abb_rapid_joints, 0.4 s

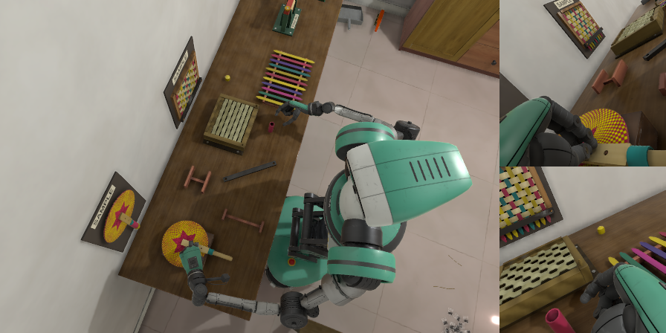R joints -56 23 42 121 95 -24 13, 301 -439 78, 60 56 -57, 68 -73 0, 29, tips 15 16 124, 15 78 125, 7 43 74, -10 40 66, -21 39 60. L joints 33 31 -16 70 92 -67 -73, 574 200 68, 19 -38 -90, -40 81 -43, 0, tips 17 -51 122, 25 -54 126, 6 -48 123, -10 -43 56, -22 -42 51. Torso joints 292. Base. Camera 406 316 1413, 0 -35 -94, -99 -15 5
T_ROB_R: MoveAbsJ [-56.0,22.8,41.7,121.5,95.0,-23.7,13.1], vmax, fine, tool0;
T_ROB_R: g_MoveTo 29.4;
T_ROB_R: Set_thumb [14.7,16.0,124.0];
T_ROB_R: Set_index [15.0,77.7,125.4];
T_ROB_R: Set_middle [6.7,43.2,73.7];
T_ROB_R: Set_ring [-9.6,40.1,66.4];
T_ROB_R: Set_little [-21.1,39.5,59.7];
T_ROB_L: MoveAbsJ [33.3,30.8,-15.8,69.9,91.9,-66.7,-72.6], vmax, fine, tool0;
T_ROB_L: g_MoveTo 0.0;
T_ROB_L: Set_thumb [16.7,-51.0,122.0];
T_ROB_L: Set_index [25.2,-54.0,126.0];
T_ROB_L: Set_middle [6.1,-47.8,122.5];
T_ROB_L: Set_ring [-10.2,-43.3,56.0];
T_ROB_L: Set_little [-21.8,-41.9,51.1];
Set_torso [291.7];
Set_base [0.0,0.0,0.0];

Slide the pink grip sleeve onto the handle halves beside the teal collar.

T_ROB_R: MoveAbsJ [-52.3,21.0,39.6,120.4,89.2,-24.9,15.5], vmax, fine, tool0;
T_ROB_R: g_MoveTo 29.6;
T_ROB_R: Set_thumb [15.0,16.3,124.0];
T_ROB_R: Set_index [15.0,77.9,125.4];
T_ROB_R: Set_middle [6.7,43.2,73.8];
T_ROB_R: Set_ring [-9.6,40.2,66.0];
T_ROB_R: Set_little [-20.9,39.5,59.8];
T_ROB_L: MoveAbsJ [33.3,30.5,-16.1,69.1,91.7,-66.7,-73.0], vmax, fine, tool0;
T_ROB_L: Set_thumb [16.5,-61.3,117.3];
T_ROB_L: Set_index [22.2,-44.7,121.9];
T_ROB_L: Set_middle [5.6,-42.7,120.5];
T_ROB_L: Set_ring [-10.7,-42.8,56.6];
T_ROB_L: Set_little [-21.4,-41.9,51.1];
